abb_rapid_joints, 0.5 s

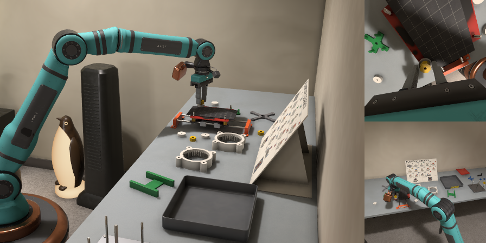R joints -7 25 74 0 81 -125, 902 96 92, 0 0 -100, -75 -66 0, 34. Base. Camera 358 -1676 687, 23 91 -35, 97 -24 2
MoveAbsJ [-6.5,25.2,73.5,-0.1,81.1,-125.1], vmax, fine, tool0;
g_MoveTo 34.4;
Set_base [0.0,0.0,0.0];

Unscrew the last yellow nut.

MoveAbsJ [-6.5,25.1,73.6,0.0,81.0,-56.6], vmax, fine, tool0;
